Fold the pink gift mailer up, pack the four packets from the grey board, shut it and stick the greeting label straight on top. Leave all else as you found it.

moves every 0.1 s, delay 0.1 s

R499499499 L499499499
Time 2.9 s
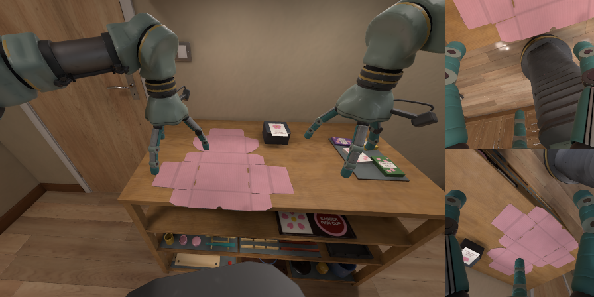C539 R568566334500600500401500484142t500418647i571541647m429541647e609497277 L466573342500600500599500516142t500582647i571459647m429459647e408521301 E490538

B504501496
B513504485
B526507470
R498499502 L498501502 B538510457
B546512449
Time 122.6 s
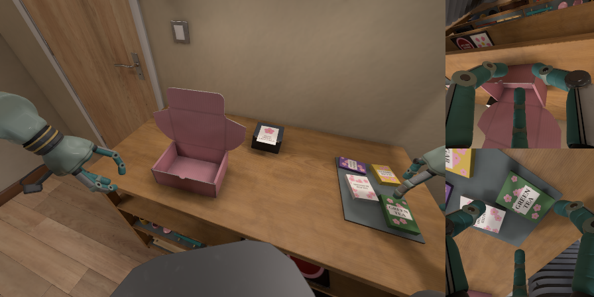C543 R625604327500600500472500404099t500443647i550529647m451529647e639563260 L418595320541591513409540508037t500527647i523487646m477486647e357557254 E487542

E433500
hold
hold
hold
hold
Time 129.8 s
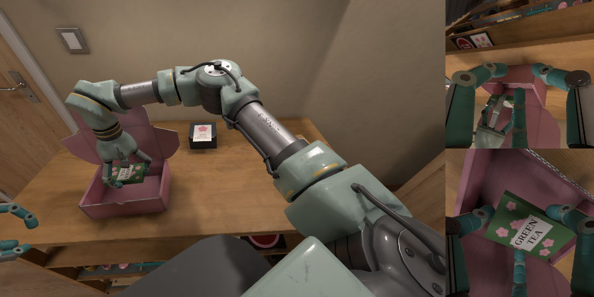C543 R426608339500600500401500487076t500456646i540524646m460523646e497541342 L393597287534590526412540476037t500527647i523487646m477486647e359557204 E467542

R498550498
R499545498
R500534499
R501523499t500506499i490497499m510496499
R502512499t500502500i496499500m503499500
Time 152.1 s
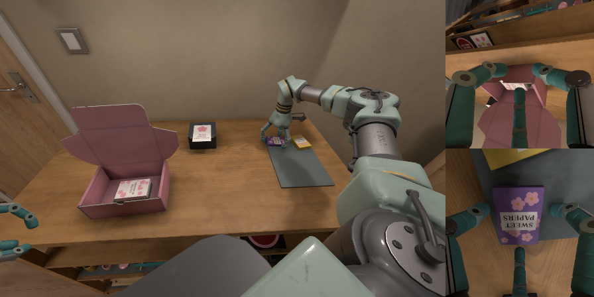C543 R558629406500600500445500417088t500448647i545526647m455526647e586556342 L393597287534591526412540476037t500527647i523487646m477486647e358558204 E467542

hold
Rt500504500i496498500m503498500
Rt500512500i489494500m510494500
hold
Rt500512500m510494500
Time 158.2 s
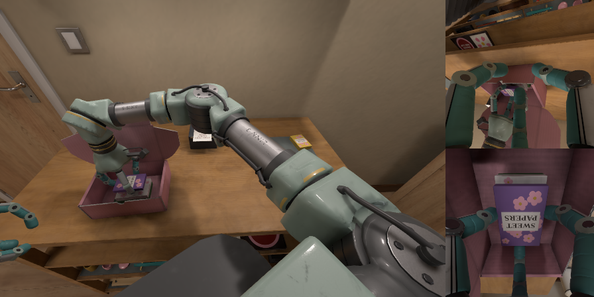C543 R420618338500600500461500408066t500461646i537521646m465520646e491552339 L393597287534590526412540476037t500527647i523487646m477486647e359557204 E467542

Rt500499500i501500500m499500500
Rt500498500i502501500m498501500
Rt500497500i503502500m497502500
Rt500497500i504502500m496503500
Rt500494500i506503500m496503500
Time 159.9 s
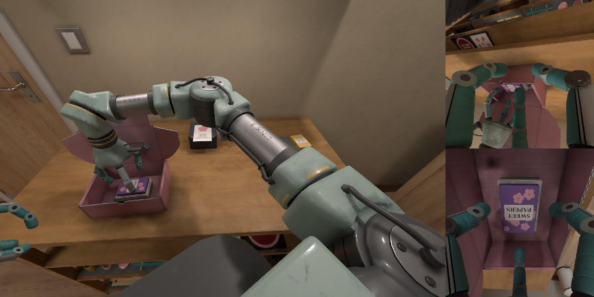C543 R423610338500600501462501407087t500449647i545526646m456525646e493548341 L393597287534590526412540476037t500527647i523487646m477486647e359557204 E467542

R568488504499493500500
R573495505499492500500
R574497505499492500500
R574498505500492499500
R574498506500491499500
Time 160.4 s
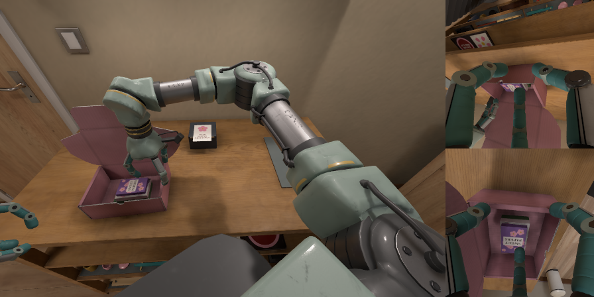C543 R449605339499600500471500404087t500449647i545526646m456525646e516543350 L393597287534590526412540476037t500527647i523487646m477486647e359557204 E467542

R574499508500490499500
R574499511499489500500
R573500513499487500500
R572500517499485500500
R571500520500483499500
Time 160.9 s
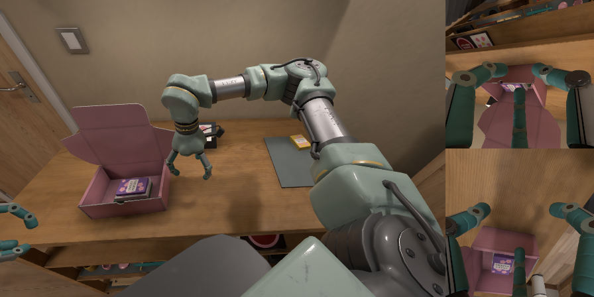C543 R477605343499600500486500401087t500449647i545526646m455525646e545542353 L393597287534590526412540476037t500527647i523487646m477486647e358557204 E467542

R569500524500482499500
R568501526500480499500
R566502530500478500500
R565502532500476500500
R564502535501475500500
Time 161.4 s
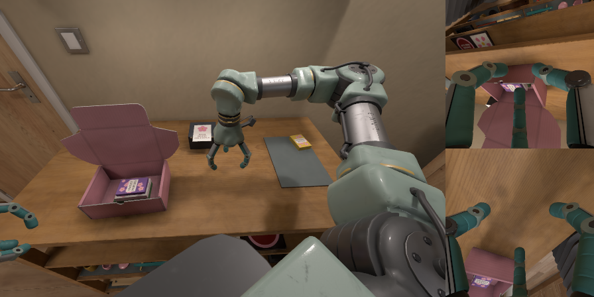C543 R504606353499600500512500401087t500449647i545526646m455525646e572543348 L393597287534590526412540476037t500527647i523487646m477486647e358557204 E467542

R563502535501475499500
R563502535501475499500
R562502536500475499500
R562502536500475500500
R562502536500474500500
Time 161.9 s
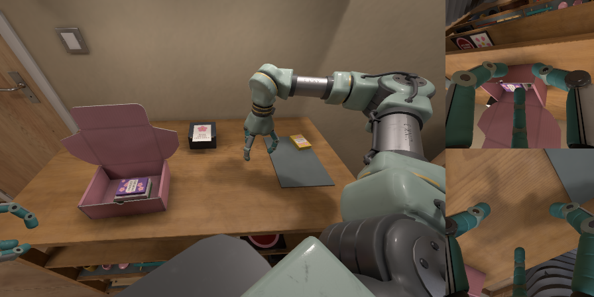C543 R529607368500600500544500410087t500449647i545526646m455525646e591545338 L393597287534591526412540476037t500527647i523487646m477486647e358558204 E467542

R562502536501474500500
R562501535501474500500
R562501535501474499500
R562502535500474499500e508501493
R562502536501474499500e505499495
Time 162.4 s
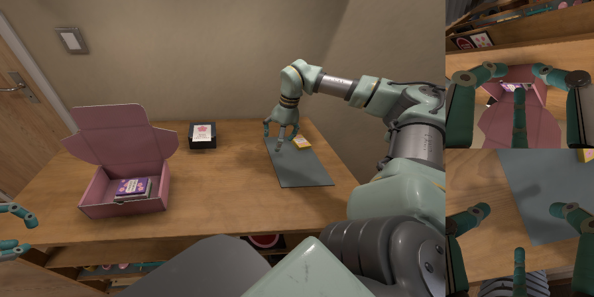C543 R553608382499600500572500431087t500449647i545526646m455525646e601549331 L393597287534591526412540476037t500527647i523487646m477486647e358558204 E467542

R562502535500474500500
R562501535501475500500
R560501534501475500500
R552500530501478499500
R542500524501482499500
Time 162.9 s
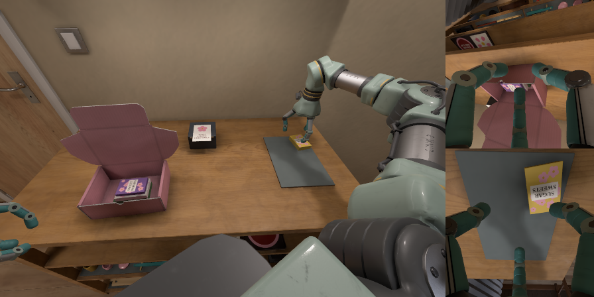C543 R577609397499600499591501459087t500449647i545526646m455525646e602549330 L392597287534591526412540476037t500527647i523487646m477486647e358557204 E467542

R527499515501488499500
hold
hold
hold
hold
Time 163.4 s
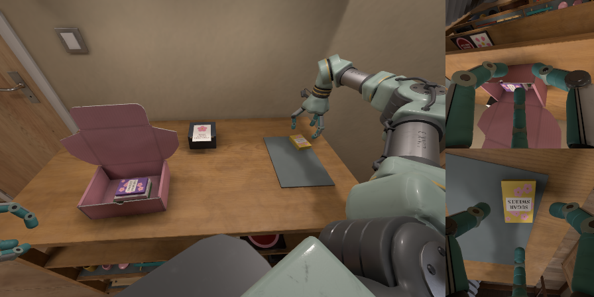C543 R586610402500600500596500472087t500449647i545526646m455525646e599548332 L392597287534591526412540476037t500527647i523487646m477486647e358557204 E467542

hold
hold
R499498498
R498498497
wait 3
R500508499
R500518499
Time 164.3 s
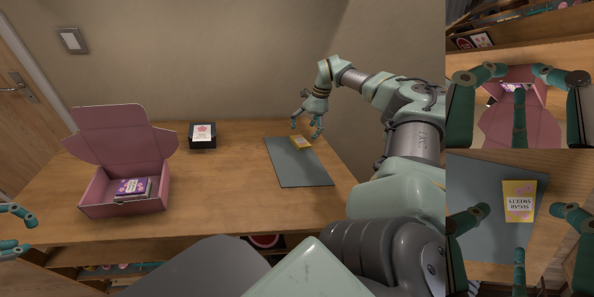C543 R586610402500600500596500472087t500449647i545526646m455525646e600548332 L392597287534591526412540476037t500527647i523487646m477486647e358557204 E467542

R500531498
R500536498
R500535498
R500530499
R500523499
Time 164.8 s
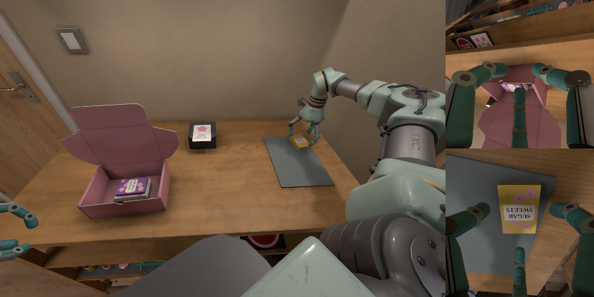C543 R586621402500600500596500472087t500449647i545526646m455525646e599552333 L392597287534591526412540476037t500527647i523487646m477486647e358557204 E467542

R500518498
hold
R500504498
hold
R500499499t500504500i496498500m504498500
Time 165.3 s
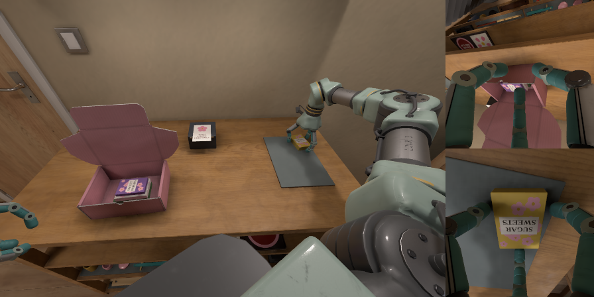C543 R586628402500600500596500472087t500449647i545526646m455525646e599554334 L393597287534591526412540476037t500527647i523487646m477486647e358557204 E467542

Rt500512500i489494501m511494501
Rt500512500
Rt500512500i490494500m510494500
Rt500501499i498499499m502499499
Rt500503499i494496498m506497498
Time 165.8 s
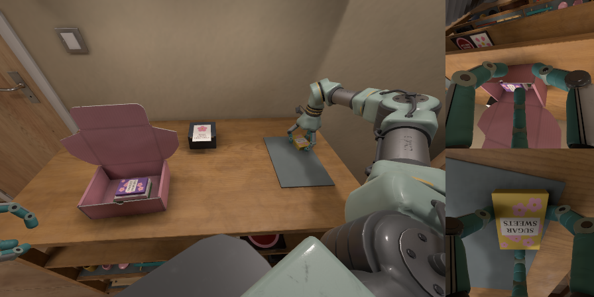C543 R586629402500600500596500472068t500459647i537522647m464521647e599554334 L392597287534591526412540476037t500527647i523487646m477486647e358557204 E467542

Rt500506498i490494497m510494497
Rm509495498
Rt500511498i489493498m511494498
Rm510494498
hold
Ri489492497m509494498
hold
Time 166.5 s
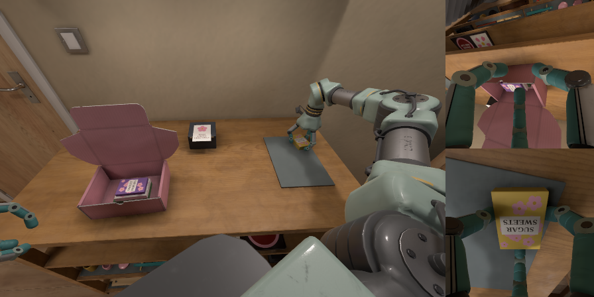C543 R586629402500600500596500472065t500459646i535521646m466520646e599554334 L392597287534591526412540476037t500527647i523487646m477486647e358557204 E467542

R499492498
R498482498
R495467497500501500500
R490452496
R479448489500506500500
R464454480500512500500
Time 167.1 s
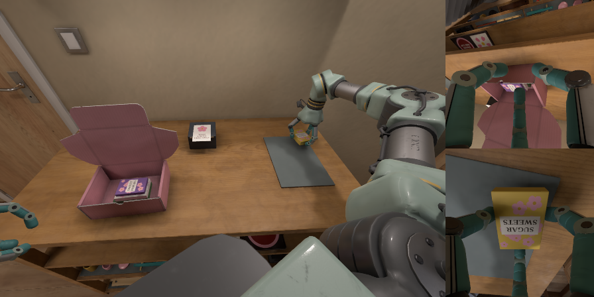C543 R584619401500600500596500471065t500459646i535521646m466520646e600552333 L392597287534591526412540476037t500527647i523487646m477486647e358557204 E467542

R451468471500519500500e505490495
R443481465500523500500i490491498
R440489462499525500500
R439494461499525500500
R438495461499526500500
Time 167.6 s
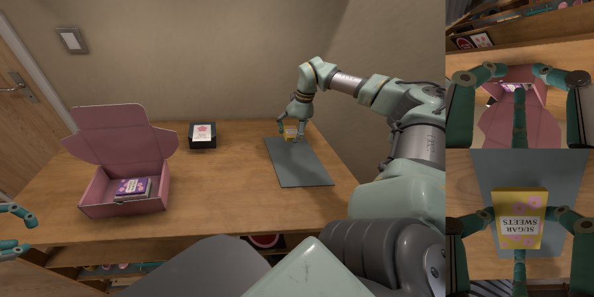C543 R565609390500600500585500447065t500459646i536521647m466520646e602549330 L392597287534591526412540476037t500527647i523487646m477486647e358557204 E467542

R438495461500526500500
R438495461500526500500
R439495461500526501500
R439495461500526501500e477490517
R439495462500526501500
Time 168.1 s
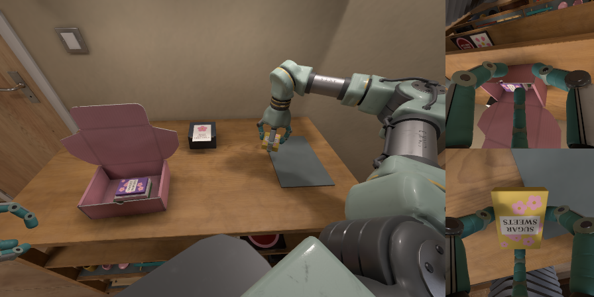C543 R541607376500600500562500421065t500459646i536520647m466520646e598547333 L393597287534591526412540476037t500527647i523487646m477486647e358557204 E467542

R439495462500526500500
R439495462499526500500
R439496461499526500500
R439496461500526501500
R438496462500526501500
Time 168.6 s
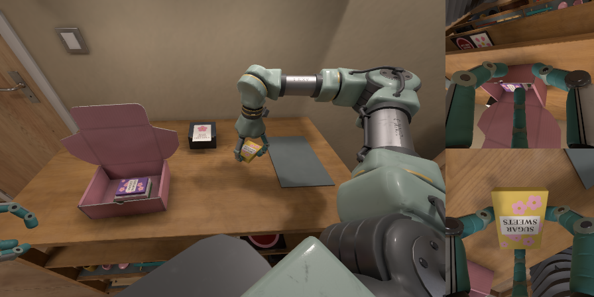C543 R516606361501600500531500405065t500459646i536520647m466520646e586544342 L393597287534591526412540476037t500527647i523487646m477486647e358557204 E467542

R436496464500525501500
R435496466500524501500
R433496469500523501500e431497519
R432497472500521501500e428497515
R430497476500519500500
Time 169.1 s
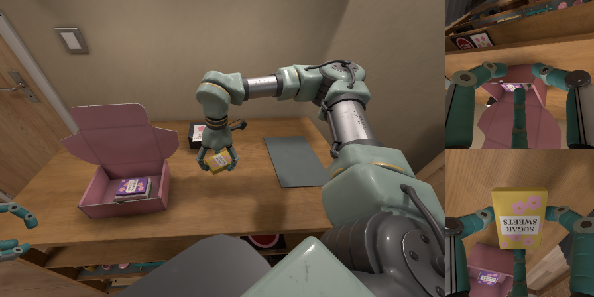C543 R491605348500600500498500400065t500459646i536520647m466520646e564543351 L393597287534591526412540475037t500527647i523487646m477486647e358557204 E467542

R429498480500516500500
R429498484500514500500i490490497m508494498
R428499487500512501500
R428499490500511501500
R428500492500509501500
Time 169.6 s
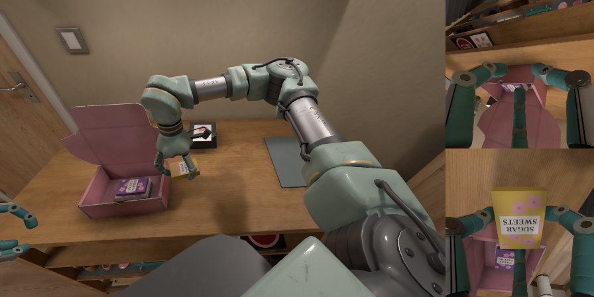C543 R462605341501600500477500403065t500459646i536520647m466520646e534542353 L393597287534591526412540476037t500527647i523487646m477486647e359557204 E467542

R427500494500509501500
R428500494500508501500
R429500495500508501500
R435499495500507501500
R444499496501506501500
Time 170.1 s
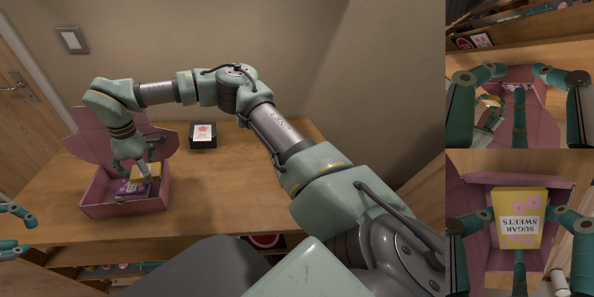C543 R433605338501600499466500406065t500459646i536520647m466520646e506543347 L393597287534591526412540476037t500527647i523487646m477486647e359557204 E467542

R460499497501505501500i489491497m507494499
R478499498
hold
hold
hold
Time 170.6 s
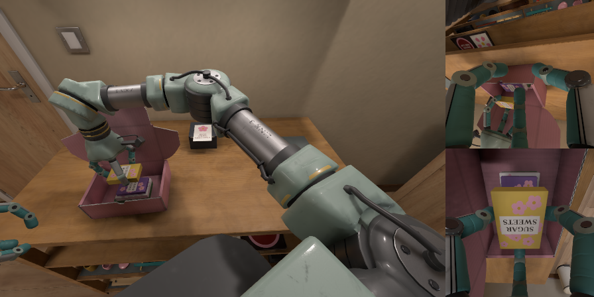C543 R420606338500600500461500408065t500459646i536520647m466519647e491544339 L393597287534590526412540476037t500527647i523487646m477486647e359557204 E467542

hold
hold
hold
hold
R503499501
hold
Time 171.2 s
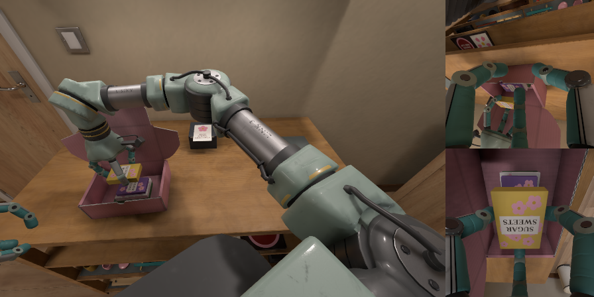C543 R420606338500600500461500408065t500459647i536520647m466519647e491544339 L393597287534590526412540476037t500527647i523487646m477486647e359557204 E467542

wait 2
R502498499
hold
R502499499
R502507499
R502517499m506494498
R502526499500499500500
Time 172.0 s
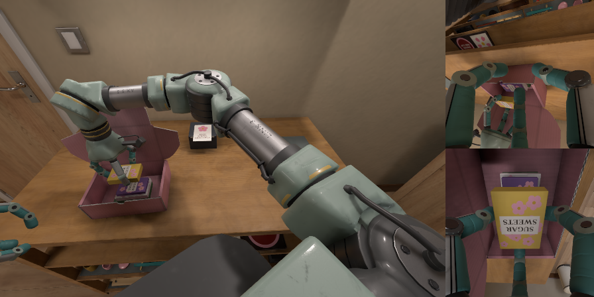C543 R421607338500600500461500408065t500459647i536520647m466519647e492544339 L393597287534590526412540476037t500527647i523487646m477486647e359557204 E467542

R502530500
R502527500
R502520499t500508499i491492498m505495499
R502511499t500503500i497497500m502498500
Rt500499500i501500500m499500500
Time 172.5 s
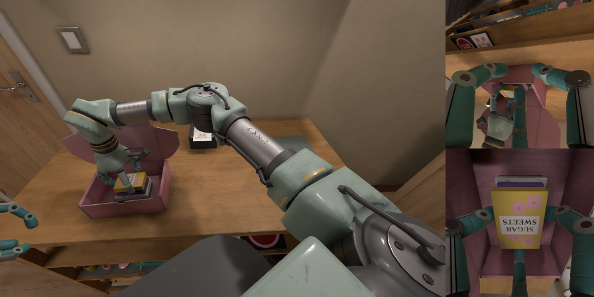C543 R421617338500600500462500408065t500459647i535520646m466519646e491551340 L393597287534590526412540476037t500527647i523487646m477486647e359557204 E467542

R501501500t500498500i502501500m498501500
Rt500497500i503502500m497502500
Rt500497500i503502500m496503500
Rt500495500i504503500m495504500
Rt500497500i503502500
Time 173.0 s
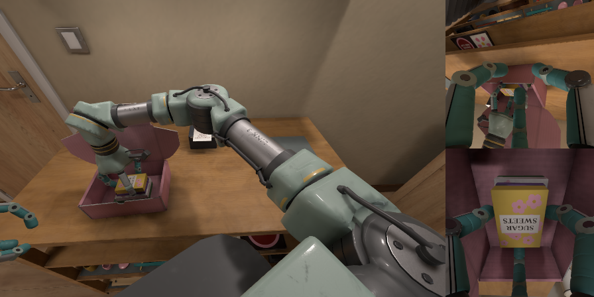C543 R421618338500600500462500408073t500455647i539522647m462521647e491552340 L393597287534590526412540476037t500527647i523487646m477486647e359557204 E467542

Rm497502500
hold
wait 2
R503486499
R505472498500501500500t500504500i496498500m504498500
R517460498500503500500t500512500i490494500m510494500
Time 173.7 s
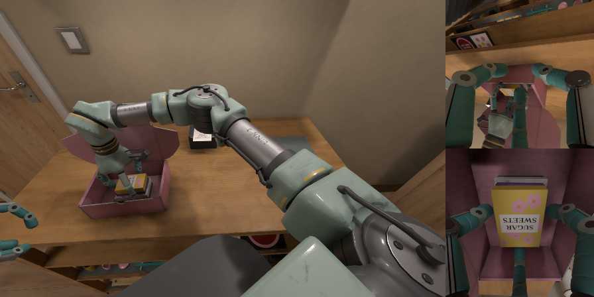C543 R421617338500600500462500408079t500452647i541524647m459524647e491552340 L393597287534590526412540476037t500527647i523487646m477486647e359557204 E467542

R531458499500506500500t500512500i490494500m510494500
R549466501500509500500t500513500i489494500m511494500
R562476504500513500500t500511500i489494500m511494500
R570485506500515500500t500504499i495497499m504498499
R573489506499516500500t500504500i498498500m502499500
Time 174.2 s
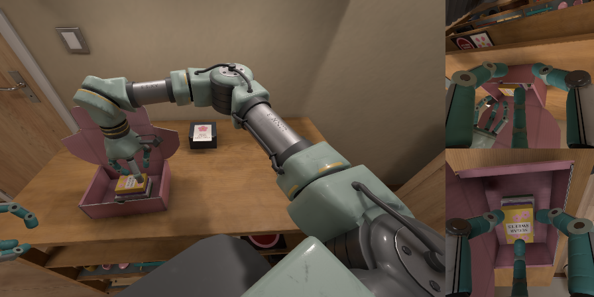C543 R435604338500600501452500412046t500470647i527516647m473516647e503543346 L393597287534590526412540476037t500527647i523487646m477486647e359557204 E467542

R573490506499515500500t500503499i498498499m502499499
R573490506499515499500t500507498i493496498m507496498
R573491506500515499500t500501500i499500500m501500500
R574491506500516499500t500503499i496498499m504498499
R573491506500516500500t500498501i501501501m499500501
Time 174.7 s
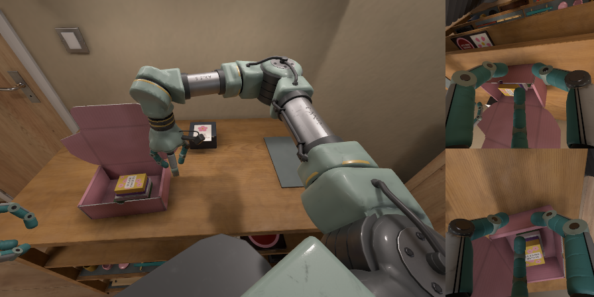C543 R464600341500600500435500424037t500474646i523513646m477514646e530541353 L393597287534590526412540476037t500527647i523487646m477486647e359557204 E467542

R570491506500515500500t500502500i497498500m502498500
R562492505499513500500t500498501i501501501m499500501
R550493504499510499500
R533495502499507499500
hold
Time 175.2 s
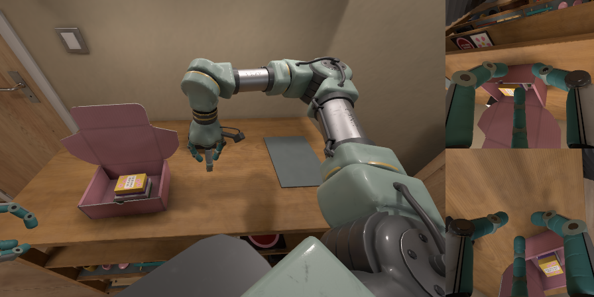C543 R488597343499600500422499438037t500473647i522513646m477513646e557542352 L393597287534591526412540476037t500527647i523487646m477486647e358557204 E467542

hold
hold
hold
hold
B500503497
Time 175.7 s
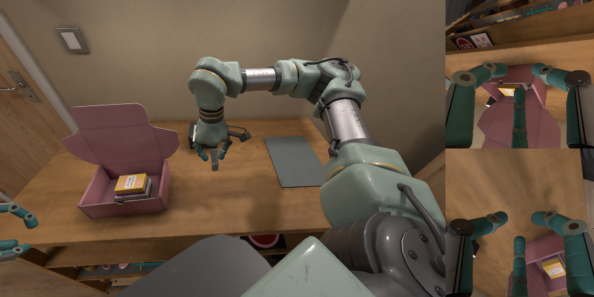C543 R491597343500600500421500439038t500473647i523513647m477513646e561542351 L393597287534591526412540476037t500527647i523487646m477486647e358557204 E467542

B500511489
R500499499 B501523477
B502537465
B504548455
B505557446
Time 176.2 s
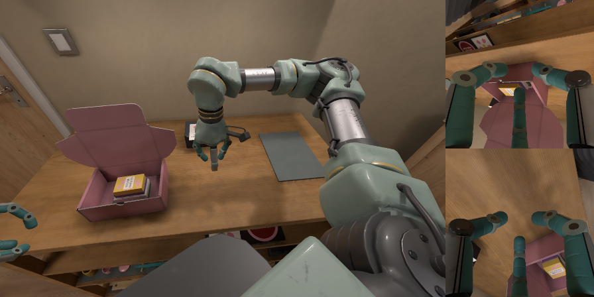C543 R490597343500600499421499439038t500473647i523513647m477513646e558542353 L392596286533591526411539476037t500527647i523487646m477486647e359557202 E467542

B505563439
B505567435
B506567435
B506565437
B505560442
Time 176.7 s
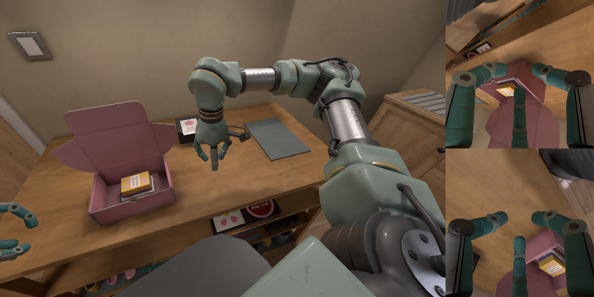C543 R491597344500600500421500439038t500473647i523513647m477513646e560542355 L393597287534590526412540476037t500527647i523487646m477486647e361557203 E467542

B504553448
B504543458
B502532469
B501519482
hold
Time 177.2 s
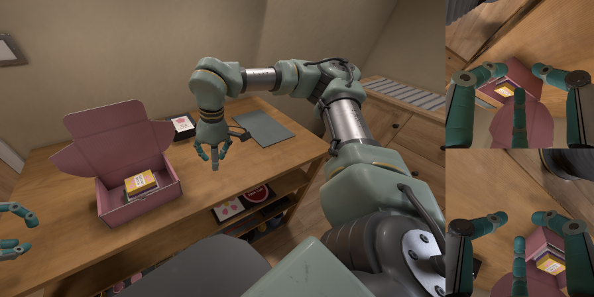C543 R491597344500600500421500439038t500473647i523513647m477513646e562542353 L393597287534590526412540476037t500527647i523487646m477486647e361557205 E467542

hold
hold
hold
hold
hold
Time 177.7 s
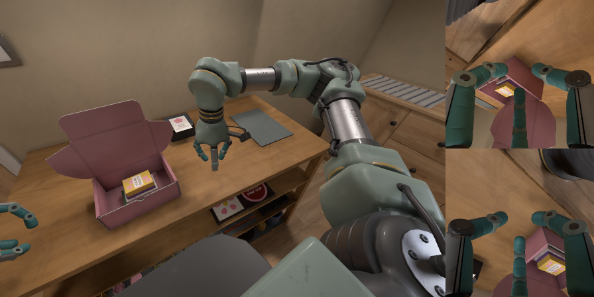C543 R490597343500600500421500439038t500473647i523513647m477513646e560542351 L393597287534591526412540476037t500527647i523487646m477486647e358557204 E467542

hold
hold
hold
E506500
E527500
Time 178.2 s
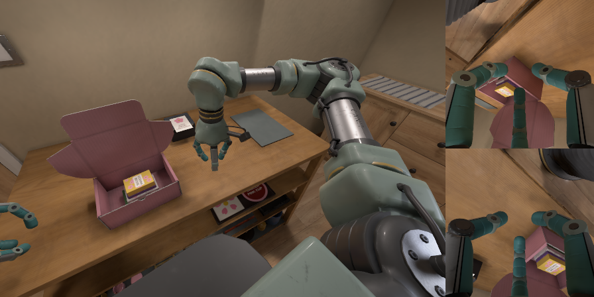C543 R491597343500600500421500439038t500473647i523513647m477513646e560542351 L393597287534591526412540476037t500527647i523487646m477486647e358557204 E467542

E558500
E590500
E610500
E610500
E588500
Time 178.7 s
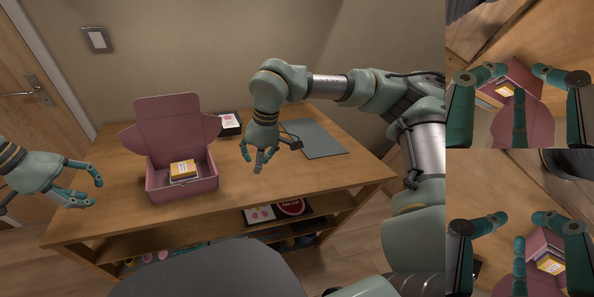C543 R530597339500600500405500470038t500473647i523513647m477513646e598542323 L418597319541591513409540507037t500527647i523487646m477486647e358557253 E487542

hold
hold
hold
hold
hold
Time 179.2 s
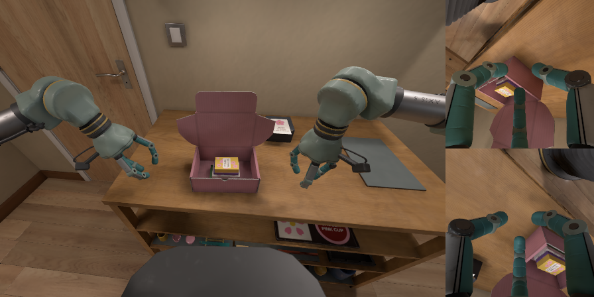C543 R555597328500600500400500494038t500473647i523513647m477513646e617542295 L442597336542591502413540529037t500527647i523487646m477486647e367557286 E501542

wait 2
R501495504501492500500 L500495503503507500500
R501491509502484501500 L500491508505514501500
R502488513503478501500 L500487512507521501500
R502487515504475501500 L500486514508523501500
R502487515504475501500 L500485515509524501500
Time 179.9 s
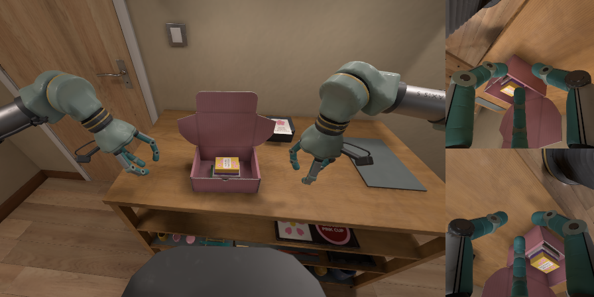C543 R555595331499600501402499478038t500473647i523513647m477513646e617540295 L442594338542591501418538543037t500527647i523487646m477486647e369556288 E501542

R502486515504475501500 L500486514509524501500
R502486514503475501500 L500485514509524501500
R502486514503475501500 L500486514509524501500
R502487515503475501500 L500486514509523501500
R502487515504474502500 L500486514508523501500
